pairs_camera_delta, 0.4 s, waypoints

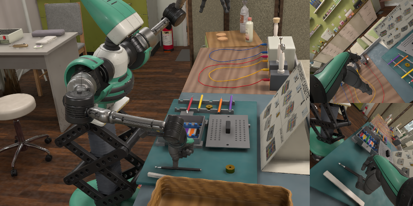R 78 206 1252, 9 90 42, 20 -43 88, 9, tips 18 30 106, 18 64 108, 6 43 74, -10 40 66, -21 39 60. L 266 -419 1662, 8 90 43, -92 -9 37, 96, tips 15 12 123, 21 -106 124, 4 -106 125, -13 -107 122, -28 -104 102. Base. Camera 765, -8 -90 -43

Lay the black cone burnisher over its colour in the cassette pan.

R: position x=+3 y=+25 z=+10 grip=+1 thumb thumb_x=+0 thumb_y=+0 thumb_z=+0 index index_x=+0 index_y=-1 index_z=+0 middle middle_x=+0 middle_y=+0 middle_z=+0 ring ring_x=+0 ring_y=+0 ring_z=+0 little little_x=+0 little_y=+0 little_z=+0 | L: position x=+0 y=+0 z=+0 | base forward=+0 left=+0 turn_left=+0.0
